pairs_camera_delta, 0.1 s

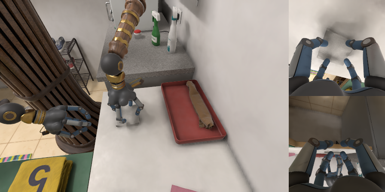R -304 140 689, 71 26 65, 19 -97 18, 40, tips 0 -30 179, 30 0 179, 0 30 179, -30 0 179. L -89 80 693, 11 70 71, 97 9 -24, 84, tips 0 52 179, 51 0 179, 0 -52 179, -52 0 179. Base. Camera 1419, -5 -68 -74

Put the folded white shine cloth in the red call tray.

R: position x=+0 y=+0 z=+0 grip=-1 index index_x=+0 index_y=+0 index_z=+0 middle middle_x=+0 middle_y=+0 middle_z=+0 ring ring_x=+0 ring_y=+0 ring_z=+0 | L: position x=+0 y=+1 z=+1 rotation rx=+1.0 ry=+4.8 rz=+6.3 grip=+1 thumb thumb_x=+0 thumb_y=+0 thumb_z=+0 index index_x=+0 index_y=+0 index_z=+0 middle middle_x=+0 middle_y=+0 middle_z=+0 ring ring_x=+0 ring_y=+0 ring_z=+0 | base forward=+0 left=+0 turn_left=+0.0
